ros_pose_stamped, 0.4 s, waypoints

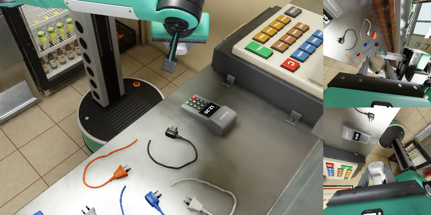R 647 -255 318, -38 44 -82, -76 -65 1, 41. L 644 -250 321, 53 -61 -58, 38 -44 81, 41. Camera 994 -676 712, -45 48 -75, 72 69 0
right_pose: {position: {x: 0.6472, y: -0.2554, z: 0.3179}, orientation: {x: -0.865, y: 0.401, z: 0.275, w: 0.124}}
right_gripper: {position: 0.0411}
left_pose: {position: {x: 0.6438, y: -0.2499, z: 0.3209}, orientation: {x: 0.834, y: 0.310, z: 0.159, w: 0.427}}
left_gripper: {position: 0.0415}

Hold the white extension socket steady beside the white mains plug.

right_pose: {position: {x: 0.6470, y: -0.2548, z: 0.3176}, orientation: {x: -0.867, y: 0.397, z: 0.275, w: 0.125}}
right_gripper: {position: 0.0621}
left_pose: {position: {x: 0.6439, y: -0.2499, z: 0.3209}, orientation: {x: 0.835, y: 0.305, z: 0.158, w: 0.430}}
left_gripper: {position: 0.0313}
